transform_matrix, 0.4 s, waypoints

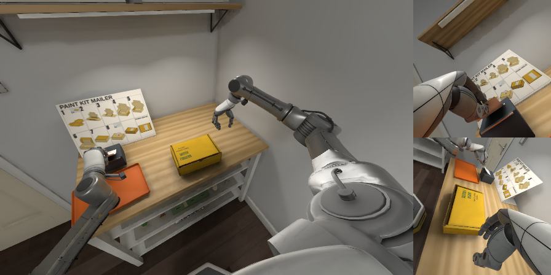R 656 -396 962, -14 -15 -98, 47 86 -20, 40, tips 14 23 134, 25 79 135, 6 79 135, -11 79 132. L 731 195 931, 70 5 -71, -71 -5 -71, 0, tips 18 -44 133, 24 -57 135, 6 -57 135, -11 -53 131. Base. Camera 131 -37 1457, 66 -32 -68, -43 -90 0
right matrix: -0.873 0.469 -0.137 0.656 0.486 0.862 -0.148 -0.396 0.049 -0.196 -0.979 0.962; gripper: 0.040; thumb: 0.014 0.023 0.134; index: 0.025 0.079 0.135; middle: 0.006 0.079 0.135; ring: -0.011 0.079 0.132
left matrix: 0.072 -0.707 0.703 0.731 -0.997 -0.048 0.054 0.195 -0.004 -0.705 -0.709 0.931; gripper: 0.000; thumb: 0.018 -0.044 0.133; index: 0.024 -0.057 0.135; middle: 0.006 -0.057 0.135; ring: -0.011 -0.053 0.131
base: 0.000 0.000 0.000

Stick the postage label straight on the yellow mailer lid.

right matrix: -0.873 0.469 -0.137 0.656 0.486 0.861 -0.148 -0.396 0.049 -0.196 -0.979 0.963; thumb: 0.014 0.022 0.134; ring: -0.011 0.080 0.132
left matrix: 0.073 -0.708 0.703 0.719 -0.997 -0.048 0.055 0.146 -0.005 -0.705 -0.709 0.981; thumb: 0.016 -0.054 0.130; index: 0.023 -0.050 0.133; middle: 0.006 -0.053 0.133
